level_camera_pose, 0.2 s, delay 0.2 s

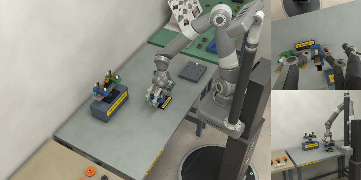R 79 1355 1363, -3 100 -3, -74 -4 -67, 7, tips 0 -14 175, 30 94 176, 0 15 177, -30 95 177. Base. Camera 1494, -4 69 72, 100 6 0
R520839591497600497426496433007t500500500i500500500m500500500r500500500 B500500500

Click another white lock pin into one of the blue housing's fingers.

R520841591497600497426496433000t500526487m500459476
